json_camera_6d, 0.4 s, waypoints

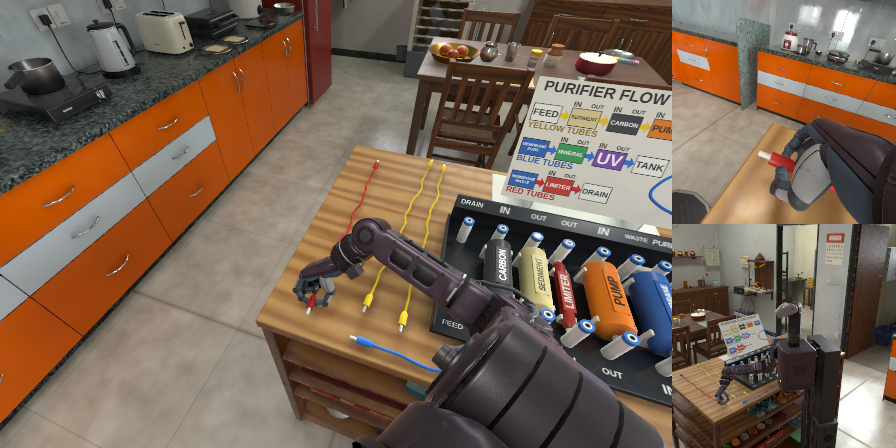R -52 169 646, -14 95 29, -95 -22 24, 2, tips 14 28 90, 16 48 91, 5 37 53, -9 36 47, -18 35 43. Base. Head -41 46. Camera 616, 0 -70 -72
{"arm": {"position": [-0.052, 0.169, 0.646], "rotation": [-0.293, 0.245, -0.924, -0.946, -0.217, 0.243], "gripper": 0.002, "thumb": [0.014, 0.028, 0.090], "index": [0.016, 0.048, 0.091], "middle": [0.005, 0.037, 0.053], "ring": [-0.009, 0.036, 0.047], "little": [-0.018, 0.035, 0.043]}, "base": [0.000, 0.000, 0.000], "head": [-0.710, 0.798]}

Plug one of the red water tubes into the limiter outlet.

{"arm": {"position": [-0.114, 0.147, 0.520], "rotation": [-0.292, 0.246, -0.924, -0.946, -0.215, 0.242], "gripper": 0.000, "thumb": [0.017, 0.047, 0.079], "index": [0.020, 0.030, 0.078], "middle": [0.005, 0.037, 0.053], "ring": [-0.009, 0.035, 0.047], "little": [-0.018, 0.035, 0.043]}, "base": [0.000, 0.000, 0.000], "head": [-0.710, 0.798]}
